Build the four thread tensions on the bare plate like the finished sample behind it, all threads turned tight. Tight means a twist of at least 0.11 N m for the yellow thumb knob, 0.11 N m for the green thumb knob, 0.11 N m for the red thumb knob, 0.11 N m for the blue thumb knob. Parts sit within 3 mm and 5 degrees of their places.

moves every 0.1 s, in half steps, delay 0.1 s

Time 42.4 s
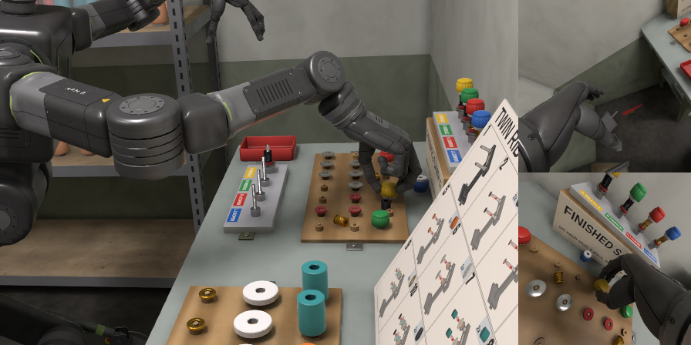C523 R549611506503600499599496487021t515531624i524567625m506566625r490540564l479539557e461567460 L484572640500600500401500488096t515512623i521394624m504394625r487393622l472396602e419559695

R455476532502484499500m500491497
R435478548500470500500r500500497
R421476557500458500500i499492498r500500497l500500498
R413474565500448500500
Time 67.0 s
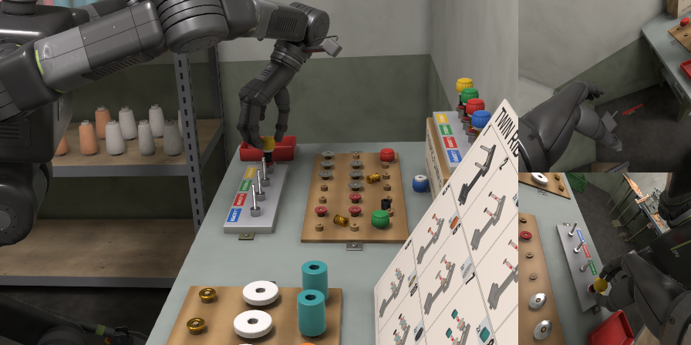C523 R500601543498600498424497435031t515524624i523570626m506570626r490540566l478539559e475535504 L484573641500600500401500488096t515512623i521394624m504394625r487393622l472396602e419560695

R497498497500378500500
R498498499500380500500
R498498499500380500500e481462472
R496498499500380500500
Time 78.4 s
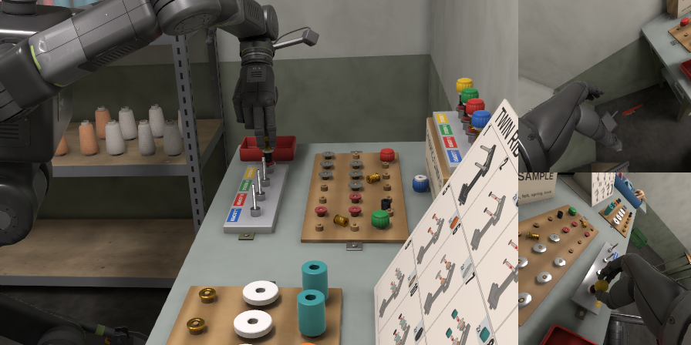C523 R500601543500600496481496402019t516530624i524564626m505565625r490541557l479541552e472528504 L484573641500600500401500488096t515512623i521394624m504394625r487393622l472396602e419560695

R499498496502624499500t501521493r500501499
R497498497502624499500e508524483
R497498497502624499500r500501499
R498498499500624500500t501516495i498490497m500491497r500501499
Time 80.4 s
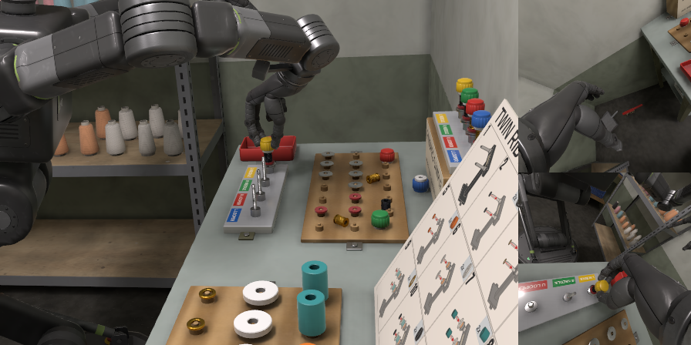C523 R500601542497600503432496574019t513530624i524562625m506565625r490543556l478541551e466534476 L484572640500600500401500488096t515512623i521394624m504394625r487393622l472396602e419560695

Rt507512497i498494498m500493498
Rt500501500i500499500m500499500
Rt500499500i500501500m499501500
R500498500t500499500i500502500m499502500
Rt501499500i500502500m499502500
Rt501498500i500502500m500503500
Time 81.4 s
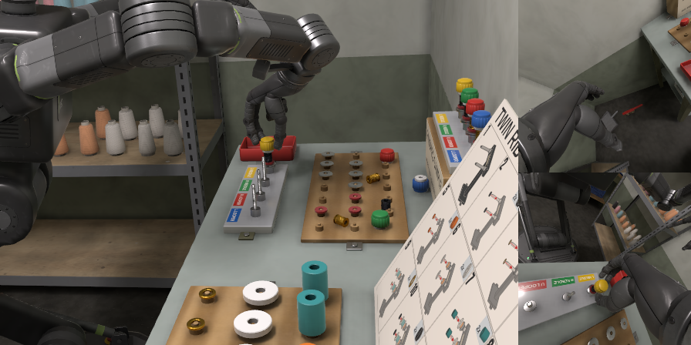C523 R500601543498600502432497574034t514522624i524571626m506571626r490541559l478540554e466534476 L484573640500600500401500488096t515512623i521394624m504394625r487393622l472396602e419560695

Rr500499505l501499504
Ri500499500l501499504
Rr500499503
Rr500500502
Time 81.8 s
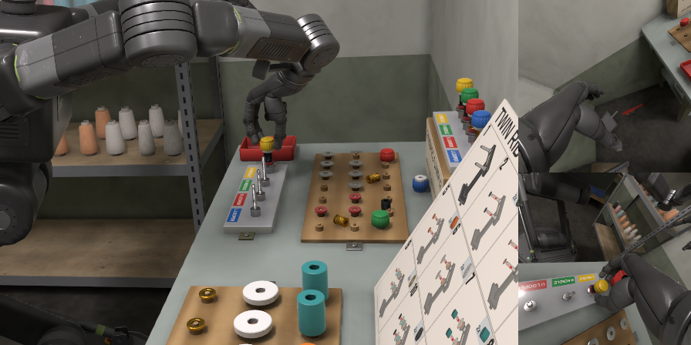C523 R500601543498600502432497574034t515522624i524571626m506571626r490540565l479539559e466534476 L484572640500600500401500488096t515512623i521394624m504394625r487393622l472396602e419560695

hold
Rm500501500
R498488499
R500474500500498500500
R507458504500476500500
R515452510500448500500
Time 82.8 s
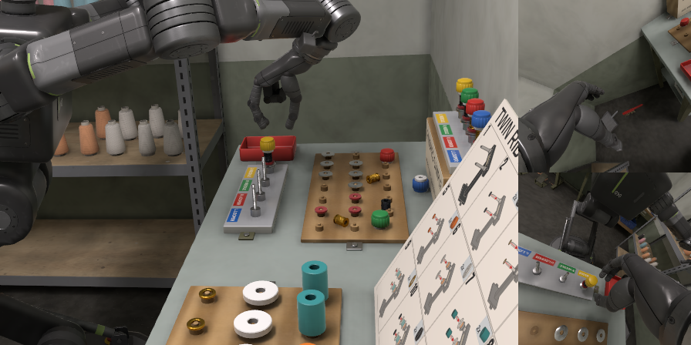C523 R506594546497600501403496526034t515522624i524571626m506572626r490540566l479539559e473535492 L484573640500600500401500488096t515512623i521394624m504394625r487393622l472396602e419560695

R526512517498386499500e502494637
R523510514498394499500e488478622
R522508510499396498500e486476594
R524510510500390500500e489492555
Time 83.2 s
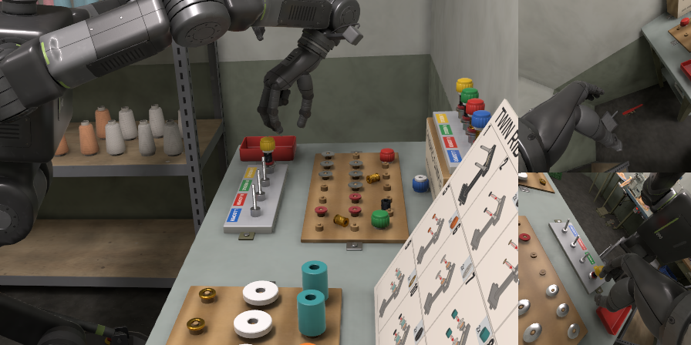C523 R511596549497600498411497454034t515522624i524571626m506572626r490540566l479539559e475535517 L484572641500600500401500488096t515512623i521394624m504394625r487393622l472396602e419560695

R524514512500384500500e491490528
R525514514499382498500e491476513
R525514514499382498500e489468499
R523510514500382500500e491468476
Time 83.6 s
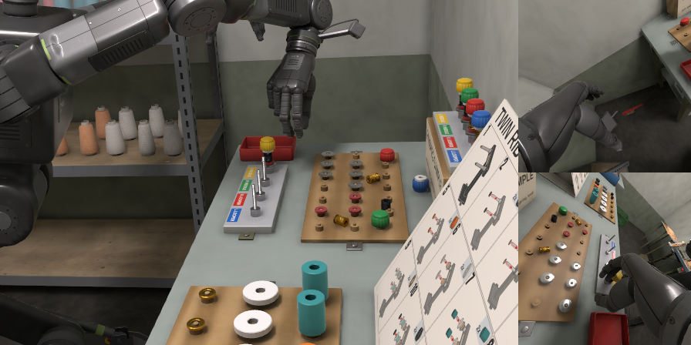C523 R517599552499600497468496405034t515522624i524571626m506572626r490540566l479539559e472532525 L484573640500600500401500488096t515512623i521394624m504394625r487393622l472396602e419560695

R522514512500384500500e501484454
R524514512500384500500e509502431
R527518513500382500500e513518415
R529520514502382499500e507516410
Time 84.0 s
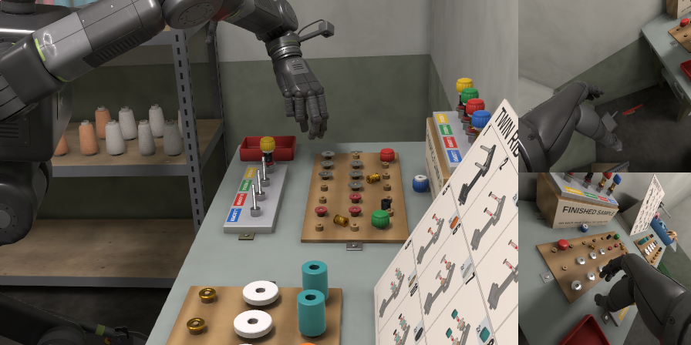C523 R521602555501600496544496410034t515522624i524571626m506572626r490540566l479539559e472528517 L484572640500600500401500488096t515512623i521394624m504394625r487393622l472396602e419559695

R532520516502386499500
R529522514501390498500
R524524512499408498500
R516522506500438500500
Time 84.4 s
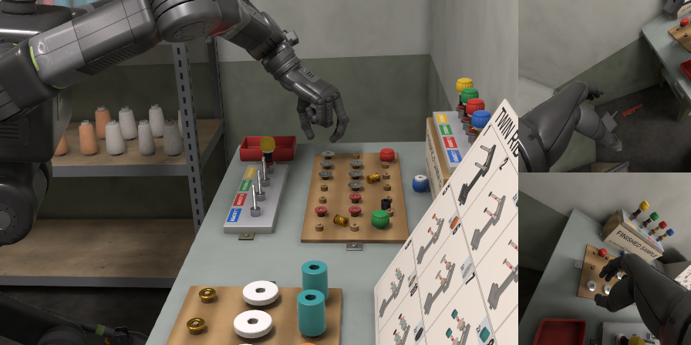C523 R527607558503600498594496466034t515522624i524571626m506572626r490540566l479539559e473530501 L484572641500600500401500488096t515512623i521394624m504394625r487393622l472396602e419559695

R509514502502468499500
R504506499502488499500
hold
hold
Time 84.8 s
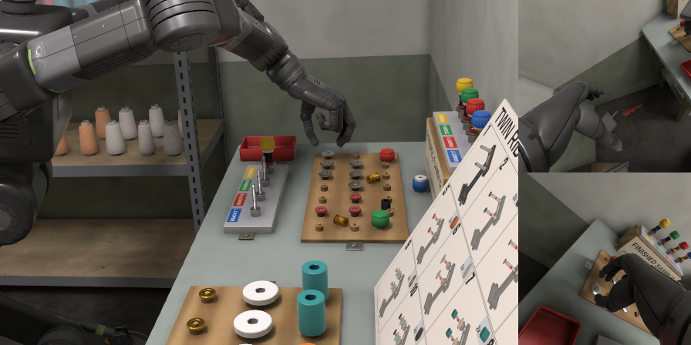C523 R529609559504600499599496486034t515522624i524571626m506572626r490540566l479539559e473533495 L484573640500600500401500488096t515512623i521394624m504394625r487393622l472396602e419559695

R497498497
R497500497
R499508496
R499516498
R498526499
R498528499
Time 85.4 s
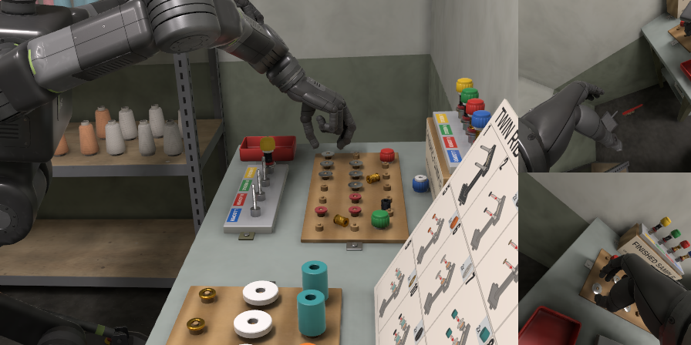C523 R529611559504600499599496486034t515522624i524571626m506572626r490540566l479539559e473534495 L484573641500600500401500488096t515512623i521394624m504394625r487393622l472396602e419559695

R498520499
R499510498
hold
hold
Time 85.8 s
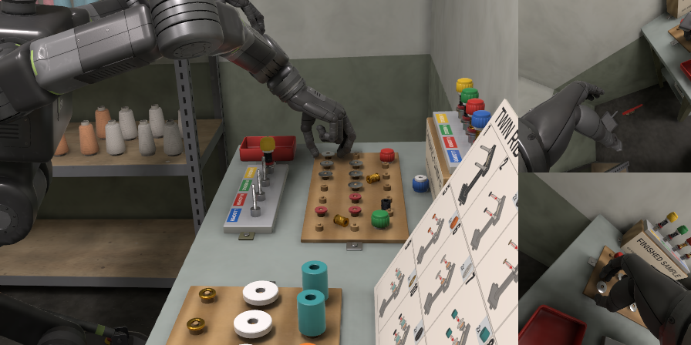C523 R529615559504600499599496486034t515522624i524571626m506572626r490540566l479539559e474536496 L484573640500600500401500488096t515512623i521394624m504394625r487393622l472396602e419559695

hold
Rt500503500i500496500m500496500
R498498499500502500500t500509500i500494500m500491500
Rt500511500i500494500m500494500
Rt500505500i500493500m500494500
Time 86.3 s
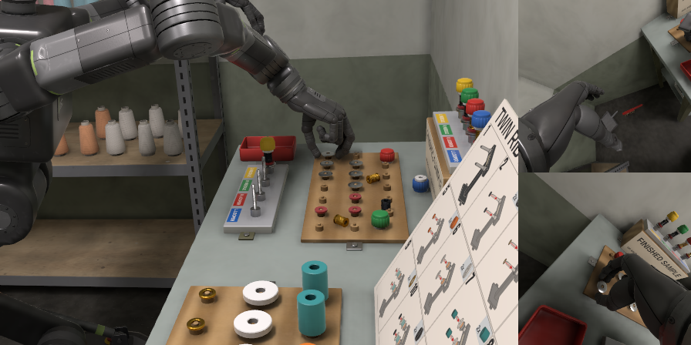C523 R529615559504600499599496485024t515527624i524567626m506566626r490540566l479539559e474536496 L484573640500600500401500488096t515512623i521394624m504394625r487393622l472396602e419559695

Rt501500500i500498500m500498499
R499496496t501505498i499496499m500494498r500500499
R499488496t501512496i499496498m500493497r500500497l500501498
R496476495500498500500t501515495i499494498m500493497l501500497
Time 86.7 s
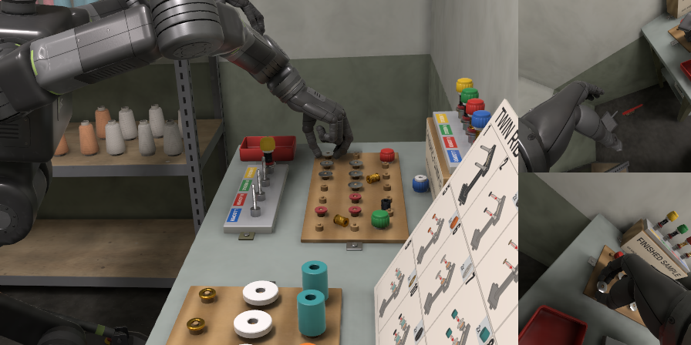C523 R529615559504600499599496485020t515528624i524563626m506564626r490540566l479539559e474536496 L484573641500600500401500488096t515512623i521394624m504394625r487393622l472396602e419559695

R483462484i499495498r500500497
R465450466t500514496i499493498m500492497r500500497l501501497
R445442447r500500497l501500498
R431440435t500513497r500500497l500500498
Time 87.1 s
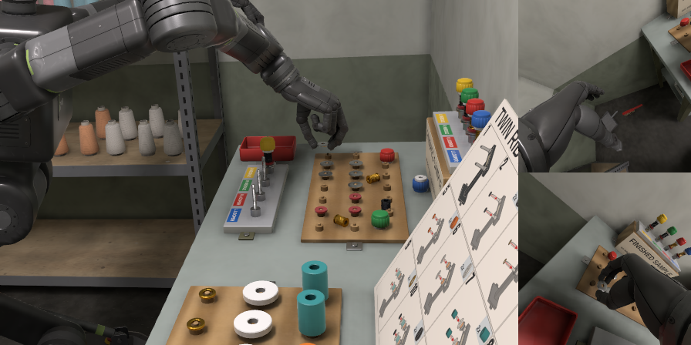C523 R525608555504600499599496486018t516530624i524564625m506564625r490540562l479539555e472532492 L484573641500600500401500488096t515512623i521394624m504394625r487393622l472396602e419559695

R424442426r500500497l500500498e448458415
R421442423e440460415
R421446423
R419452424t500514496r499501498l500501498
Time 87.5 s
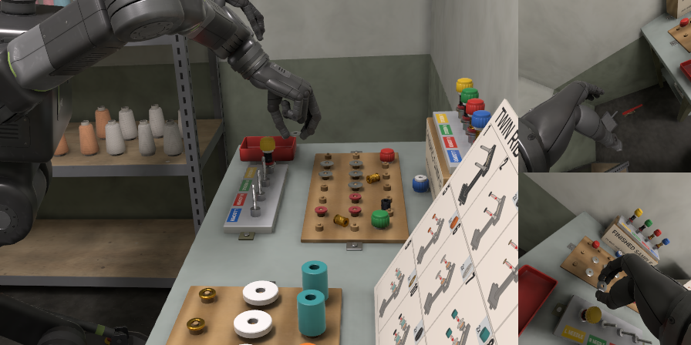C523 R511597542504600499599496486018t515530624i524563625m507563625r491540559l479540553e462524476 L484573640500600500401500488096t515512623i521394624m504394625r487393622l472396602e419560695

R427478430
R439504443
R465530464r500501499l500501499
R485542486
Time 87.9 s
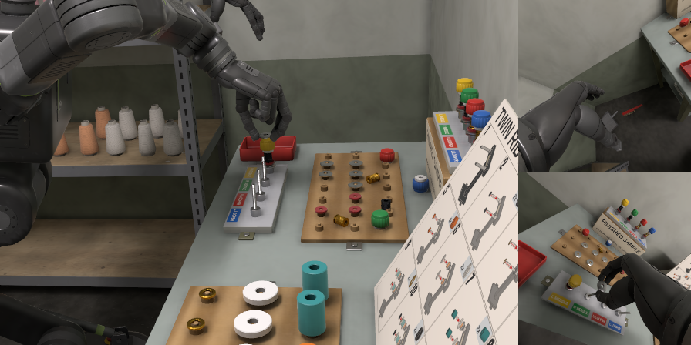C523 R498594529504600499599496486018t515530624i524563625m507563625r490541557l479541551e451524461 L484572640500600500401500488096t515512623i521394624m504394625r487393622l472396602e419560695

R497536497
R498520501r500502499l500501500
hold
hold
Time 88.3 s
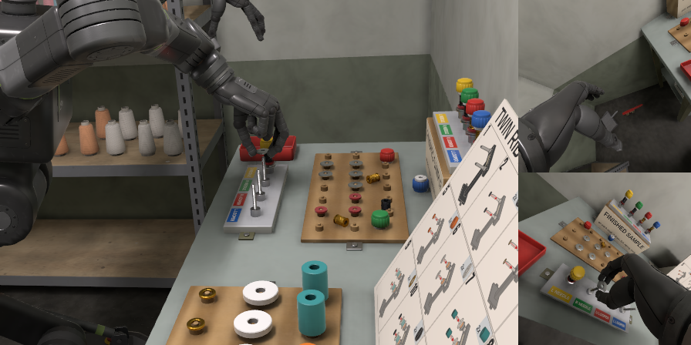C523 R498600528503600499599496486018t515530624i524563625m507563625r490543556l478542551e452527459 L484573640500600500401500488096t515512623i521394624m504394625r487393622l472396602e419560695

hold
hold
R499502498
R499506498
R499510498
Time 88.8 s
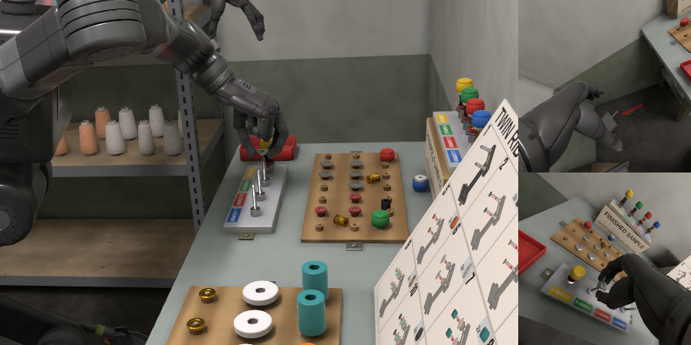C523 R498601528503600499599496486018t515530624i524563625m507563625r490543556l478542551e452527459 L484572640500600500401500488096t515512623i521394624m504394625r487393622l472396602e419560695

R499510498
R498514501e509522495
R498520501
R498532499
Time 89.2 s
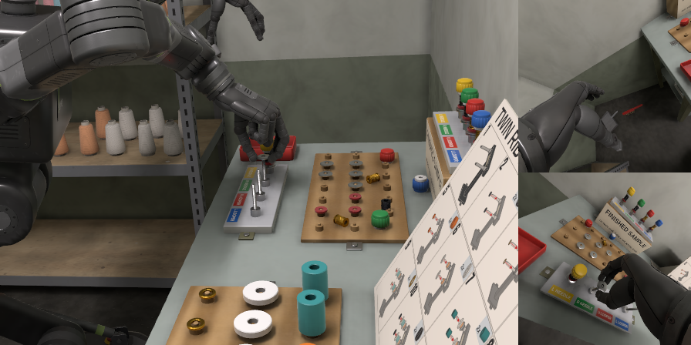C523 R498603528503600499599496486018t515530624i524563625m507563625r490543556l478542551e453529459 L484572640500600500401500488096t515512623i521394624m504394625r487393622l472396602e419560695

R499540498
R498540499
R498532501
R498520501
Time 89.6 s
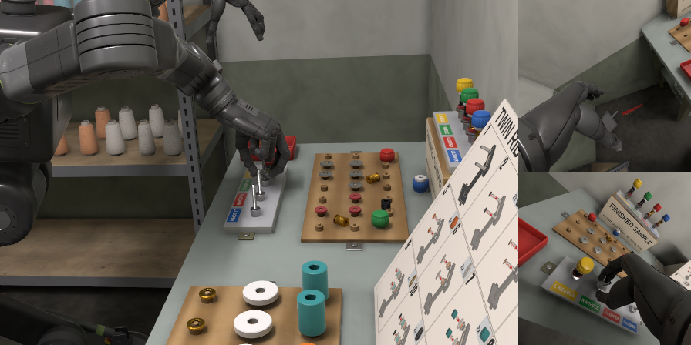C523 R498611528503600499599497486018t515530624i524563625m507563625r490543556l478542551e456534460 L484573640500600500401500488096t515512623i521394624m504394625r487393622l472396602e419560695

R498510499
hold
hold
hold
R500498500t500507498i499497499m500496499
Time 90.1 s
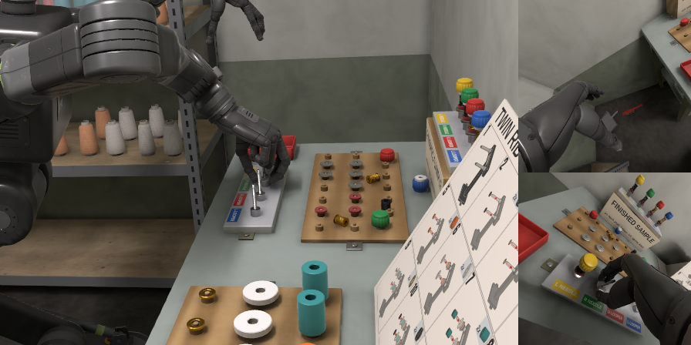C523 R498613528503600499599496486018t515530624i524563625m507563625r490543556l478542551e457535460 L484572640500600500401500488096t515512623i521394624m504394625r487393622l472396602e419560695

Rt500499500i500499500m500499500
Ri500501500m500501500
Rt500499500i500502500m500502500
Rt500499500i500503500m500503500
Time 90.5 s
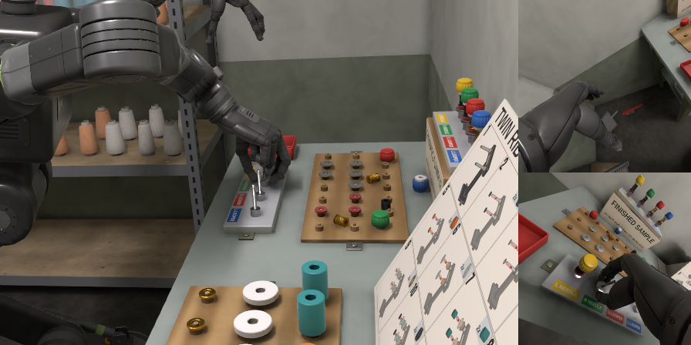C523 R498613528503600499599496486021t515528624i524563625m507564626r490543556l478542551e457535460 L484572640500600500401500488096t515512623i521394624m504394625r487393622l472396602e419560695

Rt500498500i500503500m500503500
Rt500496500i500504500m500504500r500498503l501498502
Rr500497504l500499503
Rr500498507l501498506
